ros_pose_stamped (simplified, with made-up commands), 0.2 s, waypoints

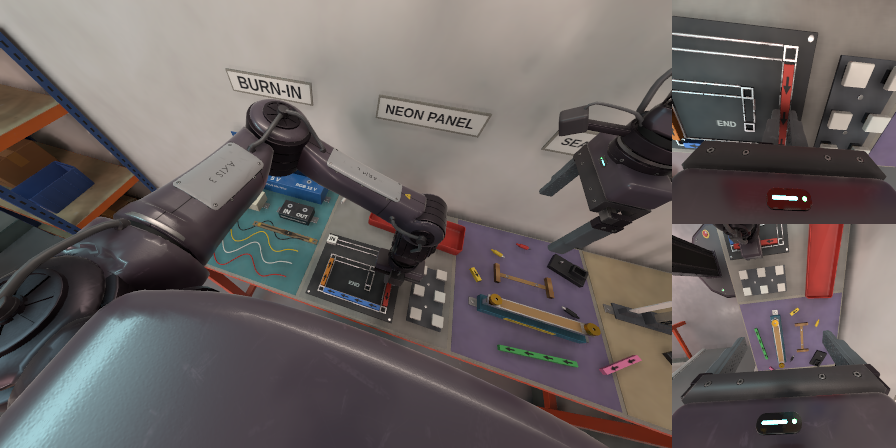R 443 -240 1171, 0 0 -100, 100 0 0, 110. L 371 -47 856, -4 0 -100, 3 -100 0, 11. Base. Camera 121 23 1472, 51 19 -84, 35 -94 0
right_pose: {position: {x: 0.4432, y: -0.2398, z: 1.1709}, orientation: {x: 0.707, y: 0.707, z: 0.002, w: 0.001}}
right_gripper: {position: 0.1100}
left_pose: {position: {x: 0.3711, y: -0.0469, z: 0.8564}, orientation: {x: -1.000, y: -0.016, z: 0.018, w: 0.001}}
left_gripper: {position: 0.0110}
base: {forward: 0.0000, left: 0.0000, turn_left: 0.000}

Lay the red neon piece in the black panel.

right_pose: {position: {x: 0.4435, y: -0.2402, z: 1.1707}, orientation: {x: 0.707, y: 0.707, z: 0.001, w: 0.001}}
left_pose: {position: {x: 0.3709, y: -0.0473, z: 0.8496}, orientation: {x: -1.000, y: -0.016, z: 0.021, w: 0.001}}
left_gripper: {position: 0.0081}
base: {forward: 0.0002, left: 0.0002, turn_left: 0.000}
